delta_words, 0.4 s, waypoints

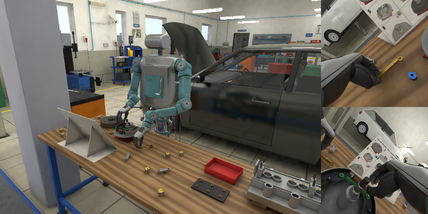R -296 587 1422, -23 93 -30, -56 -38 -74, 22, tips 15 29 125, 24 65 126, 6 65 125. L -141 676 1223, -2 100 3, 61 -1 79, 5, tips 16 -36 124, 24 -56 125, 7 -55 125. Base. Camera 715, 0 31 95, 100 -1 0

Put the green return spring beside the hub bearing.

R left 1 down 26 cw 1 open 1t500500500i500500500m500500500 L left 1 down 12 tipnear 2 cw 3 tipleft 2 close 5t502481493i498509497m498510496
